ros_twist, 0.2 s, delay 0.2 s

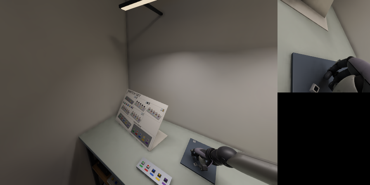R 527 -270 20, -1 6 -100, 98 20 0, 20, tips 14 16 90, 14 61 92, 6 37 63, -8 34 55. Base. Camera 143 5 562, 93 7 -36, 7 -100 0

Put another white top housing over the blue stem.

twist: {linear: {x: 0.002, y: 0.000, z: -0.015}, angular: {x: 0.00, y: 0.00, z: 0.00}}
gripper: {position: 0.011}
thumb: {thumb_x: 0.000, thumb_y: 0.005, thumb_z: 0.000}
index: {index_x: 0.001, index_y: -0.016, index_z: 0.000}
middle: {middle_x: 0.000, middle_y: 0.000, middle_z: 0.000}
ring: {ring_x: 0.000, ring_y: 0.000, ring_z: 0.000}
cmd_vel: {linear: {x: 0.000, y: 0.000}, angular: {z: 0.00}}
